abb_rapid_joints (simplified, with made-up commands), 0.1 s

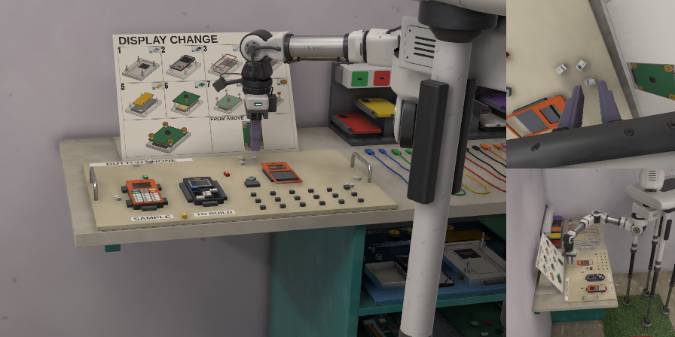R joints 57 96 -96 85 -83 85 -23, 799 -144 49, -1 0 -100, 77 -63 0, 21. Torso joints 644. Base. Camera -525 1120 633, 68 -65 -33, -68 -73 3
MoveAbsJ [56.6,96.5,-95.9,84.9,-82.9,85.0,-22.9], v10, fine, tool0;
g_MoveTo 21.1;
Set_torso [643.8];
Set_base [0.0,0.0,0.0];

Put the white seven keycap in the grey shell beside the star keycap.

MoveAbsJ [56.5,95.5,-96.9,85.1,-83.7,83.9,-22.6], v100, fine, tool0;
